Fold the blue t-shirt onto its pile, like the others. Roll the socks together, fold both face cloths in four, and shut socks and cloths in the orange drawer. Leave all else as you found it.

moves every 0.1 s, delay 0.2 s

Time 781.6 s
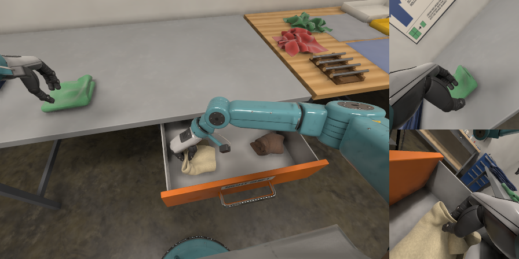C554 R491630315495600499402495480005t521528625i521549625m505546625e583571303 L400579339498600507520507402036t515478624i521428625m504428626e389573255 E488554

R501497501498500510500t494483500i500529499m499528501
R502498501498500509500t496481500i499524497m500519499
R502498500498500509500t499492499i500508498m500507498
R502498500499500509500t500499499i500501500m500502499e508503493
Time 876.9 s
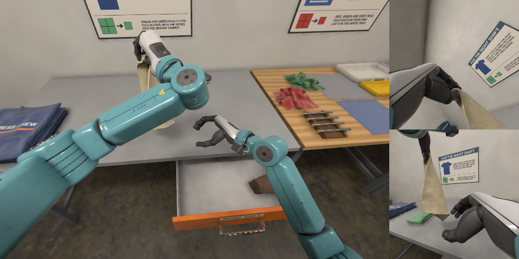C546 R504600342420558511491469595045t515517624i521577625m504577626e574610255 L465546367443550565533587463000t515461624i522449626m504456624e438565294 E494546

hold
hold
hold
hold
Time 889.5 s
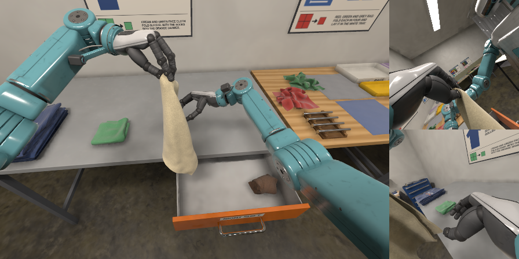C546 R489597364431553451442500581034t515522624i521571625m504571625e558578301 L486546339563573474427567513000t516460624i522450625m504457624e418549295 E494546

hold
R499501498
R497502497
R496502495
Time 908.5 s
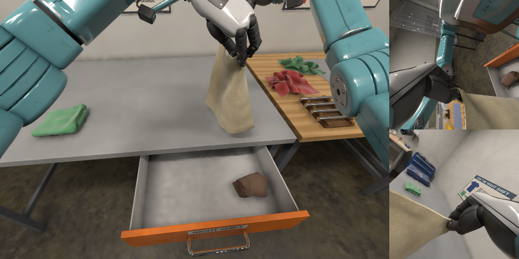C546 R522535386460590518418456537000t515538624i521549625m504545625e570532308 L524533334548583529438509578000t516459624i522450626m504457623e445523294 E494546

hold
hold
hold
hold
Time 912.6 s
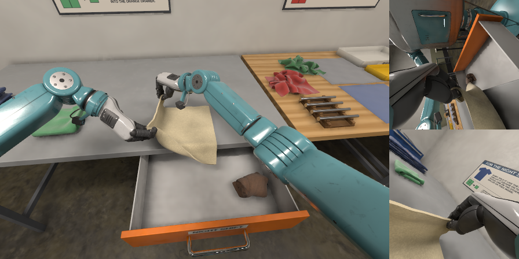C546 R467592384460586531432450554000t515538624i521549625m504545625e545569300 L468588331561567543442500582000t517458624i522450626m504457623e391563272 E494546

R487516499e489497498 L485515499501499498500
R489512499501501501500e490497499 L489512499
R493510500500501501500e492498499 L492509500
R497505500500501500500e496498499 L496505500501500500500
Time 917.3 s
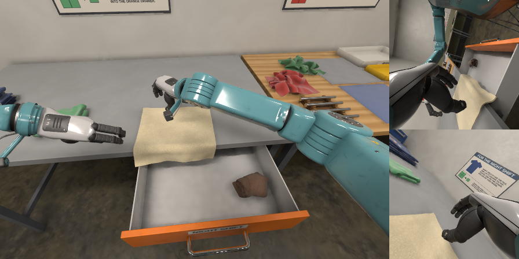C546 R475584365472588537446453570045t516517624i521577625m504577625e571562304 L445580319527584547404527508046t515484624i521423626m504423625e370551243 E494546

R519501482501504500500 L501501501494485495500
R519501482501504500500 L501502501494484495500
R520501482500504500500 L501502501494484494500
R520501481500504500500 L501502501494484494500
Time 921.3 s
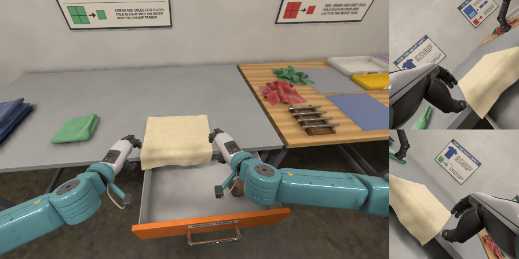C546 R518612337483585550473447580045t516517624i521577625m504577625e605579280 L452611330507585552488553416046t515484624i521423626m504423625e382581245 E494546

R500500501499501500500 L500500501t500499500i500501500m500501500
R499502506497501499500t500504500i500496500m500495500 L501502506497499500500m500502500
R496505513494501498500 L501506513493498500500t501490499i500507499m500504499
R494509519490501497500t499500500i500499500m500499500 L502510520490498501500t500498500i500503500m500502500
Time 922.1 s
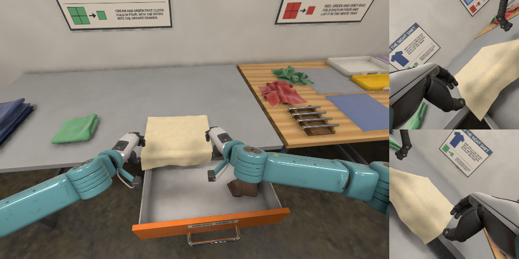C546 R515617345490594534473465590034t515523624i521572625m504573625e598578288 L453617339504594535491535407029t516474623i521431624m504429625e389581257 E494546

R495511514487501496500t500498500i500500501m500500501 L503511520487498501500e516492526
R495511511489501497500i500503501m500501501 L503511517488499501500
R496511509490500497500 L502511513489500501500i500499500
R498510505493500498500m500501500e492495507 L502510508493500501500
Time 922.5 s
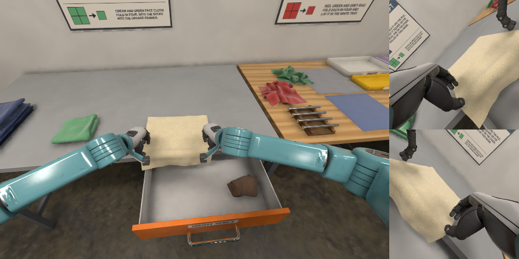C546 R513623351496599515473484595032t516524624i521571626m504571626e591575294 L454623347501599516494516402035t515478624i521428625m504428625e395579267 E494546

R500510502 L501509504497500500500
R500507501499500500500 L500507500499500500500
R500505500 L499505500
L499505500t501500500
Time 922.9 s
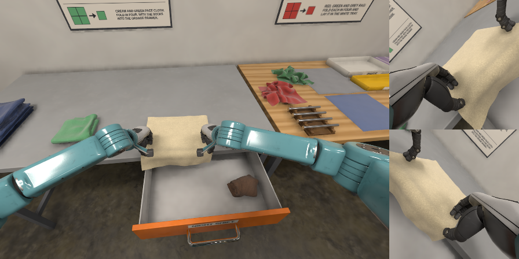C546 R513627352498600509473491596036t515521624i521573626m504572626e588575296 L455626349501600509493509401036t514479624i521428625m504428625e398579271 E494546

R500502500
hold
Ri500500499
hold
Lt501500501
R500502502 L500505501
R502502504t500502500m500499499 L501505502500500500500
R503501507499500500500t500506500i500497500m500498500 L503505504
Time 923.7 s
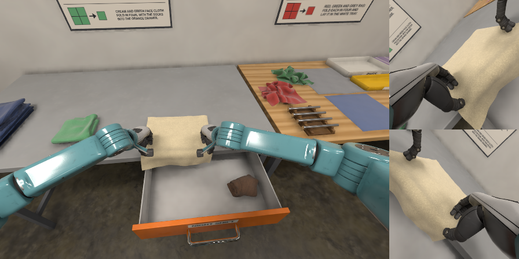C546 R513627352498600509473491596037t515521624i521573625m504572625e588575296 L455626349501600509493509401036t515479624i521428625m504428625e398579271 E494546

R505501510t501510499i500495500m500497500 L505505506t502499500
R506502512 L506505508500500500500
R508503513t500508499m500498500 L506505509t504497499
R508504514500500499500t499505499 L506505510t504495499
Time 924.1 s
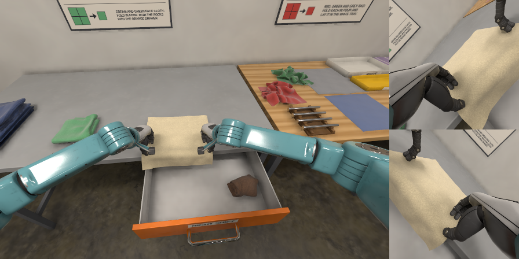C545 R513627355497600508473492596032t516522624i521569625m504569625e588574297 L456626351501600508493508401039t513482625i521428625m504428625e401578273 E494546

R508504513m500499500 L506505510t505493499
R507503512t498500500 L506505509500500500500t503497500
R507503512499500500500t498498501i500501500 L506504508t501495500i500503500m500501500
R507503511 L505504507t501491499i500506499m500503500
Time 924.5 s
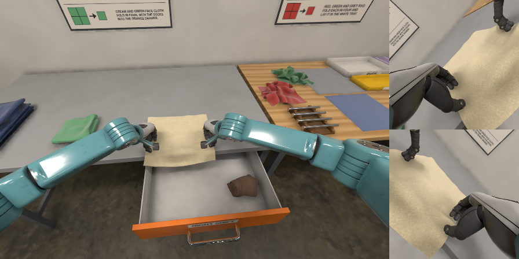C545 R516627359498600507473492596024t517528623i521567625m504567625e588573297 L459626355501600507493507401037t515479624i521428625m504428625e404578276 E494546

R506503509 L504504506t501489498i500507498m500504499
R504504506 L503504504t500502500i500497500m500499500
R503504503t499499500 Lt500507501
Lt500509502
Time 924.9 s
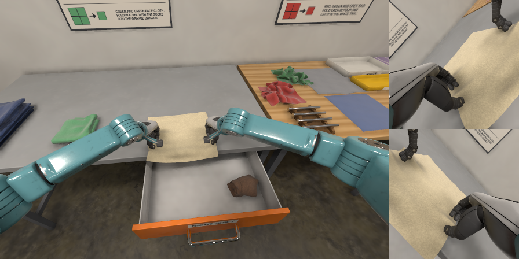C546 R518626363497600506473493596026t517526624i521568625m504567625e588572298 L460627357501600507493507400025t515472623i521434624m504431624e407578277 E494546

Lt501508502
Lt501508502
Lt501508501
Lt501508501
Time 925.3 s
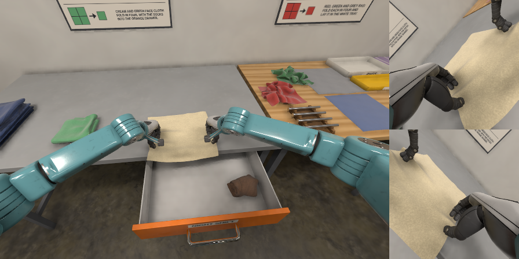C546 R518626363497600506473493596027t517526624i521568625m504567625e588572297 L461626358501600508493508401035t515478624i521428625m504428625e407578277 E494546

hold
Ri500501501
R502502500 L499503499t501506501
R502499500501500499500 L499500499
R502495499502500500500 L499496498502499500500
R501491498503500500500 L500492496503499500500
R500490492504500501500t499495501i500503500m500505501 L501491491504500500500t501501500
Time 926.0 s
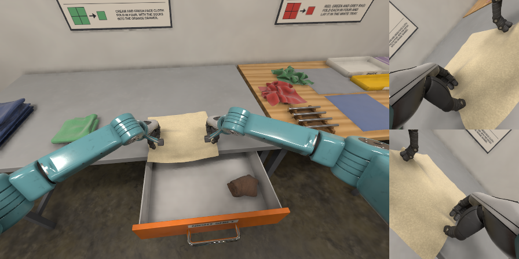C546 R518626363498600507472493596027t516526624i521569626m504567625e588572297 L461626357501600507493508401039t515482625i521428625m504428625e406578277 E494546

R501493485506500502500 L501493485506500500500t500496499
R502497476507500502500m500504500e517505488 L501496477508500499500t499495499
R501499469508500502500e517507486 L502498469508500499500
R501501468508500502500 L501501467508500499500
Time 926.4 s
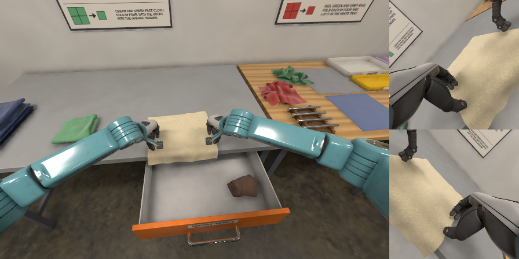C546 R519622359496599514473485595035t515522625i521572626m504571626e594573294 L461623353501599515494515401039t516482625i521428625m504428625e402580272 E494546

R501502472509500503500 L501503471510500499500t500499500e486510478
R501504477511500503500 L501504477512500500500
R500506480513500503500 L501506480513500499500
R499506483514500504500 L500507483514500499500
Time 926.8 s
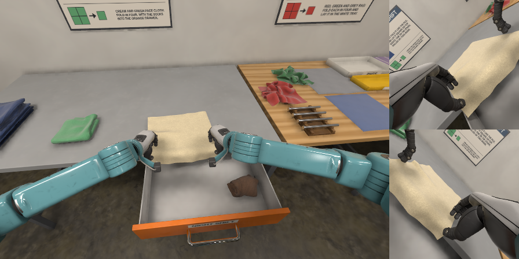C546 R519622347492596527474472592036t515521625i521572626m504572625e600578286 L461622341502596529494529405037t515479624i521428625m504428625e396585263 E494546

R499507487514500504500 L500507487514500499500
R500507492514500504500 L500507492514500499500
R500508497514500504500e501512486 L500508497514500499500
R500508500514500504500 L500508500515500499500
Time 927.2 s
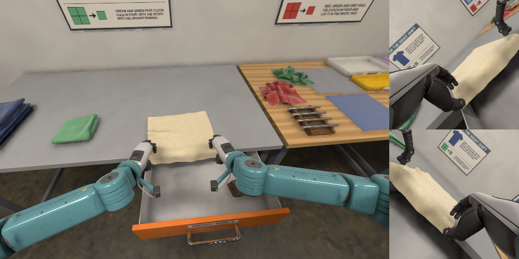C546 R519624341487588546476452585036t515521625i521572626m504572625e602585278 L462624335504588548495548412036t515479624i521428625m504428625e395590253 E494546

R499508501514500504500 L500508501515500499500
R499508501512500504500 L499508501513500499500
R499506502509500503500 L499506502510500500500
R500504502506500502500 L500504502506500500500
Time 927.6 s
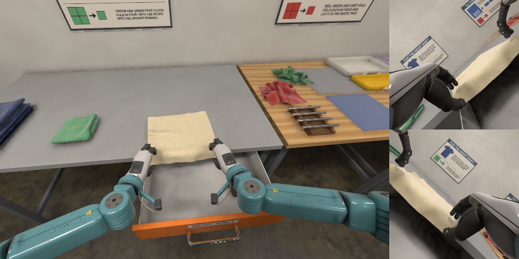C546 R518627341482576562479435573036t515521625i521572626m504572625e601590273 L462627335505576565495565424036t515479624i521428625m504428625e397595246 E494546

R500502501 L500502501503500500500
R500500501501500500500
hold
R500500500
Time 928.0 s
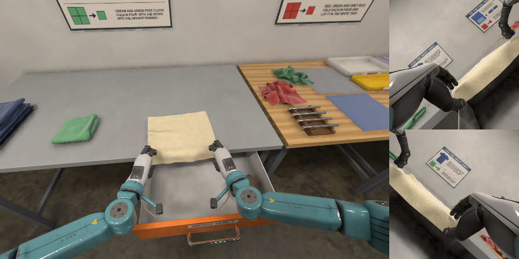C546 R518629342480571568481430568036t515521625i521572626m504572625e600591272 L462629336505570571495571430036t515479624i521428625m504428625e398597245 E494546

R500501500t500496499i500504499m500504500 L500501501t500505500i500494500m500494500
R500502501501500500500t500491499i500509499m500509500 L500502501501500500500t500509500i500491500m500490500
R500502502502500500500t500491500i500509500m500509500 L499503500
R500503501 L499504500501500500500e500499501
R500504500 L500504500
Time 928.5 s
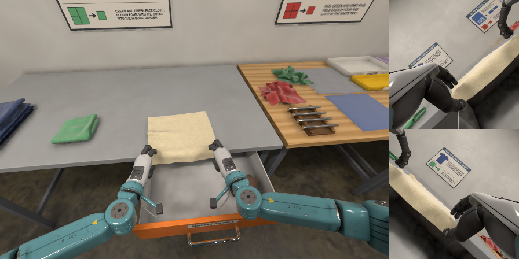C546 R518629342480570569481429567048t515516624i521578625m504578625e600592272 L462629336505570571495572430049t515485624i521421625m504421625e398597245 E494546

R500504500 L500504500
R501504500 L500504500
R501503500 L499503501
R500504500 L500503501
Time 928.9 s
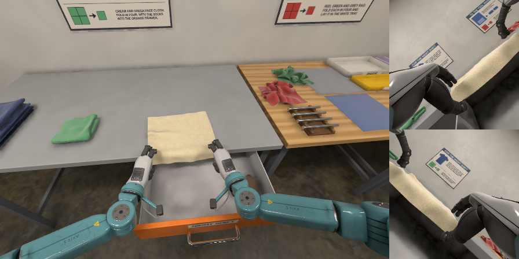C546 R518630343480570569481428567056t515511625i521582626m504582625e599592272 L461631336505569572495572431054t515488624i521419625m504418625e399597245 E494546

R500505500 L500504501
R500506500 L500505501
R500505500 L500505501
R500504502 L500503501
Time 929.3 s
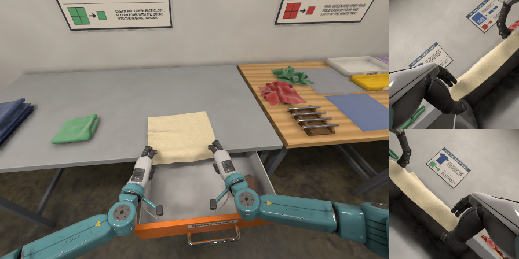C546 R518632343480570569481428567056t515511625i521582626m504582625e598593271 L461633337505569572495572431054t515488624i521419625m504418625e399598245 E494546

R500502504 L500501503
R500501506 L499501506
R499501508 L499501508
R499501509 L499501508m500501501
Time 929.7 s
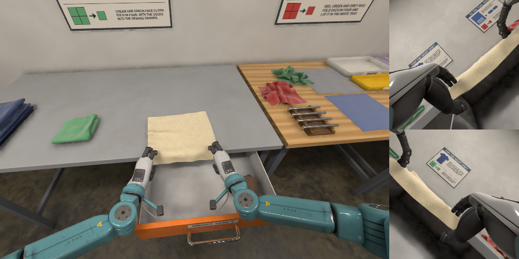C546 R518633343480569569481428567056t515511625i521582625m504582625e598593271 L461633337505569572495572431055t515488624i521419625m504418625e400598245 E494546

R499500508i500499500 L499500508i500500501
R499500506e498498506 L499501507
R499501505m500499501 L499501506
R500501504
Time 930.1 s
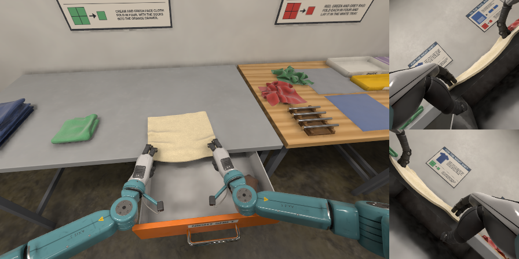C546 R518633347480569569481428567056t515511625i521582625m504582625e597593273 L461633340505569572495572431055t515488624i521418625m504418626e401598247 E494546

hold
hold
Rm500499500 L500501501m500501499
hold
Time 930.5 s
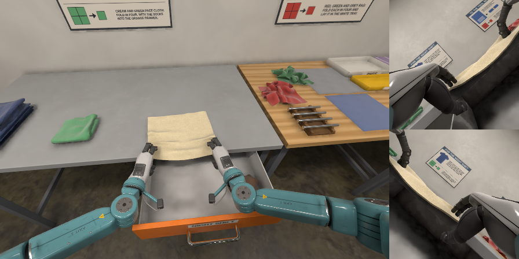C546 R518633348480569569481428567056t515511625i521582625m504582626e596592274 L461633342505569572495572431055t515488624i521418626m504418626e401598248 E494546

Li500501499
hold
Rt500505500i500495500m500494500 Lt500495500i500504500m500505500
R500500501 L500500501i500505500
R500500502t500505500i500495500 L500499501t500495500i500505500
R499500502t500504500i500495500m500494499 L500499502t500496500i500505500m500505500
R499500502t500504500i500495500m500494499 L500499502t500496500i500505500m500505500
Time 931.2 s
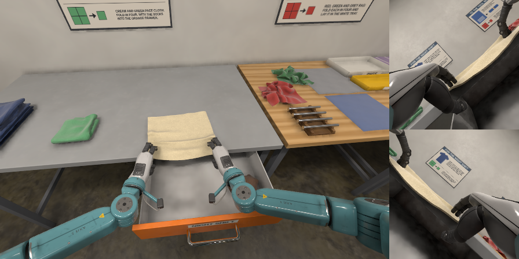C546 R518633348480569569481428567050t515515625i521580626m504580626e596592274 L461633342505569572495572431049t515484624i521420625m504420625e401598248 E494546

R500499501t500504500i500494500m500494500 L501499501t500496500i500505500m500505500
R500499500t500504500i500494500m500494500 L501499500t500496500i500505500m500505500
R500498499t500504500i500494500m500494500 L501498499t500496500i500505500m500505500
R499498498t500504500i500493500m500493499 L501497498t500496500i500505500m500505500
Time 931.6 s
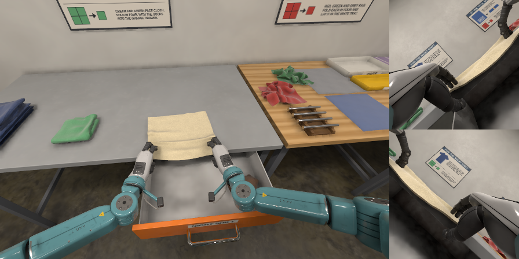C546 R518632349480569569481428567041t515520625i521575626m504576626e597592274 L461632343505569572495572431041t515480624i521424626m504424625e401597248 E494546

R499497497t500504499i500493499m500493499 L500496497t500496500i500506500m500506500
R499496497t500505499i500492499m500494499 L500496497t500496500i500506500m500506500
R500496497t500504500i500493500m500494500 L500496498t500496500i500506500m500506500
R500496498i500495500m500495500 L501496498t500496500i500506500m500506500
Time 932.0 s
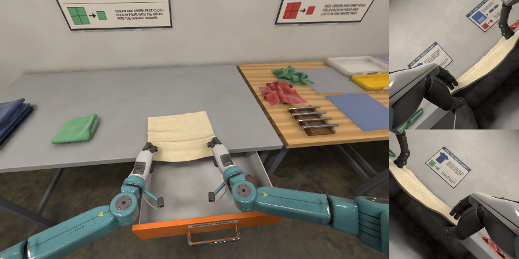C546 R518631348480570569481428567029t515525624i521569626m504569626e597592274 L461631342505569572495572431030t515475624i521430626m504430626e400597248 E494546

R500497498t500502501i500494500m500495500 L501496498t500496500i500506500m500506500
R500497498t500504500i500493500m500494500 L501497498t500495500i500506500m500506500
R500497498t499505500i500494500m500495500 L500497498i500506500m500506500
R500497498t499505500i500493500m500494500 L500497498t500495500i500507500m500506500
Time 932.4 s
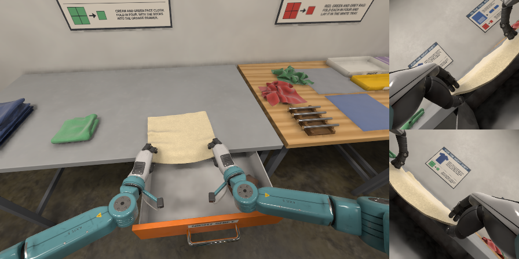C546 R518629347480570569481428567019t516528625i521562626m504563626e598592274 L461629341505569572495572431018t516471625i521437626m504437626e400597247 E494546

R500497497t500505500i500493500m500494500 L501497498t500495500i500507500m500506500e498497502
R500497497t500505500i500493500m500494500 L501497498t499495500i500507499m500506499
R499498498t500506500i500492498m500494499 L501497498t499495500i500507499m500507499
R499498498t500506500m500494499 L501498497t500494500i500506499m500506500
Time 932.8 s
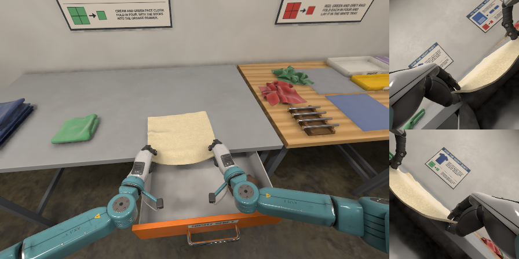C546 R518628346480570569481428567006t515534625i522554627m504556626e599591273 L462628340505569572495572431005t516465625i521445626m504444626e399596248 E494546

Rt500504499m500493499 Lt500493499i500506498m500506499
R500499499t500503498m500494499 Lt500492498i499506498m500504498
Rt501518494i498490496m500495497 L500500500t502476491i498516493m501509495
Rt503533487i497482491m501492494 Lt504463482i496525488m501514492
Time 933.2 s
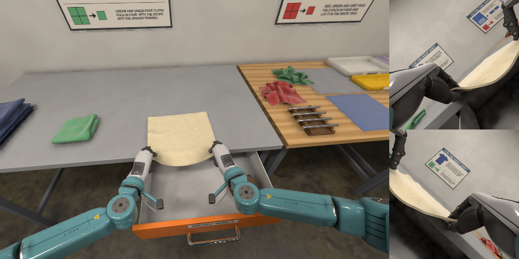C546 R517627345480570569481428567002t515533626i522549625m504551626e599591273 L462627339505569572495572431001t515464626i522448626m504448627e399596247 E494546

Rt506545477i496474485m501488491 Lt505457476i494528484m501516490
Rt506544477m501487492 Li493526485m500515491
Li495526485
Li495527485
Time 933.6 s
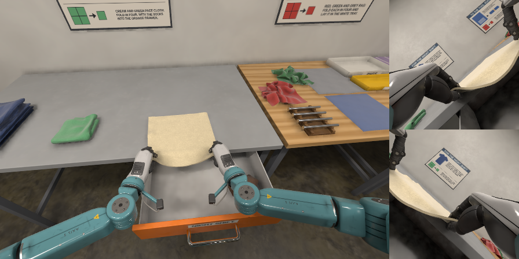C546 R517627345480570569481428567000t515536625i521549625m505551625e599591273 L462627339505569572495572431000t517463625i523451625m507449626e399596247 E494546

hold
R501500500
R501495500499500500500 L500495500499500500500t505458477i495527484m502513493
R500488501498500500500 L500488501498500500500
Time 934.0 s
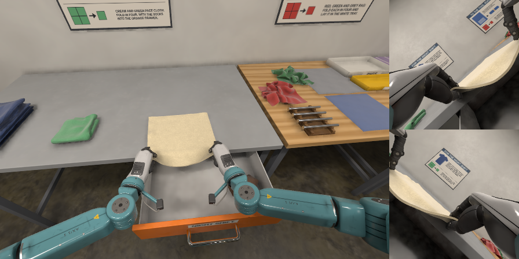C546 R517627345480570569481428567000t515537625i521549625m503550625e599591273 L462627339505569572495572431000t516462625i522451625m503452625e399596247 E494546

R500480502496500499500 L499479502497500500500
R500473503495500499500e507485512 L499473503495500500500i495528484
R500469504494500498500 L499469503493500500500
R500468504493500498500 L500468503492501501500e491482517
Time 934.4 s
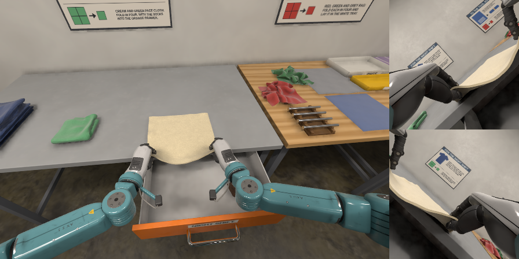C546 R518619346481573566480432570000t515537625i521549625m504548624e601587276 L462619340505573568495569427000t516461625i522450625m504452625e396593250 E494546

R500468503492499498500 L500468503492501501500e491480519
R500469502491499497500 L500468503491501501500
R499469503491499497500 L499469503491501501500
R499468503491498497500 L499469503491501501500
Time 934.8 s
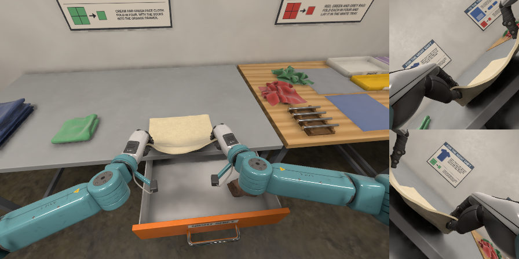C546 R518606346483581557477441578000t515537625i521549625m504547623e603579282 L461606341505581559494559420000t516461625i522450626m504452625e393585257 E494546

R500468503491498498500e501476516 L500469502491501501500
R500469502492499498500e499475517 L501468502491501501500
R500469503492499497500 L500469503491501501500
R499469503491499497500 L500469504491501500500
